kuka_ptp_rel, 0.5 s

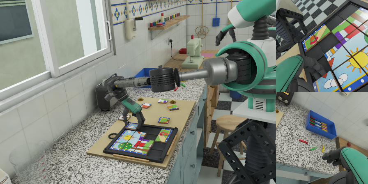R joints 92 100 -44 144 -80 91 -134, 295 -280 332, 0 -1 -100, 100 0 0, 96, tips 15 -12 123, 21 106 124, 4 106 125, -13 107 122, -28 104 102. L joints 89 50 -103 60 111 -102 -151, 465 390 42, 9 3 -100, 93 35 9, 51, tips 15 -14 124, 24 -80 125, 7 -80 126, -10 -42 58, -22 -42 52. Torso joints 318. Base. Camera -341 1153 638, 66 -67 -36, -73 -68 -8

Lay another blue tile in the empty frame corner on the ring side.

L: PTP_REL {A1 -0.56, A2 -0.18, A3 0.06, A4 -0.22, A5 -0.11, A6 0.45, A7 -0.13}
L: GRIP(36.7)
L: SET_thumb({thumb_x -0.9, thumb_y 3.5, thumb_z 0.8})
L: SET_index({index_x 0.3, index_y -1.7, index_z 0.2})
L: SET_middle({middle_x 0.2, middle_y -1.9, middle_z 0.1})
